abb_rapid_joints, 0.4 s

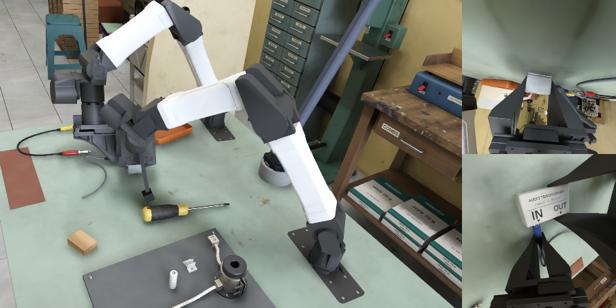R joints 8 29 96 48 66 17, 416 -168 17, 6 42 -90, 13 90 43, 12. L joints 45 39 83 27 55 -44, 372 -118 16, -11 -70 -70, 99 -16 0, 43. Camera 565 638 605, -44 -70 -55, -89 44 16
T_ROB_R: MoveAbsJ [7.9,29.3,95.5,48.0,65.8,17.4], vmax, fine, tool0;
T_ROB_R: g_MoveTo 11.6;
T_ROB_L: MoveAbsJ [45.2,38.8,83.5,26.6,55.0,-43.9], vmax, fine, tool0;
T_ROB_L: g_MoveTo 42.8;

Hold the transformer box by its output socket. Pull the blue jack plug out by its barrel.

T_ROB_R: MoveAbsJ [8.1,29.8,94.8,47.3,65.4,17.6], vmax, fine, tool0;
T_ROB_R: g_MoveTo 1.6;
T_ROB_L: MoveAbsJ [44.8,38.6,83.9,26.1,55.3,-43.3], vmax, fine, tool0;
T_ROB_L: g_MoveTo 32.5;
